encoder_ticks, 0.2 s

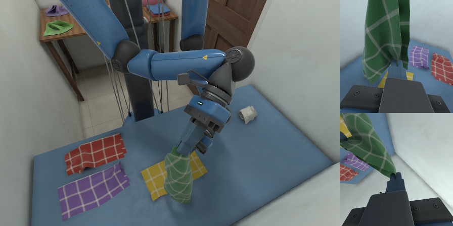R joints -45 30 81 -59 -112 -60, 548 -2 1090, 43 -70 -58, 84 8 54, 2. L joints -1 0 76 81 -63 -100, 505 15 902, 40 -88 -25, -91 -41 -2, 2. Torso joints 770. Base. Camera 694 -95 1444, -57 22 -79, 33 94 2
1539,2389,2971,1372,771,1368,2,2040,2046,2915,2965,1336,914,2,770,0,0,2048

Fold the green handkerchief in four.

1547,2367,3024,1396,775,1346,0,2041,2024,2978,2891,1344,957,0,770,0,0,2048
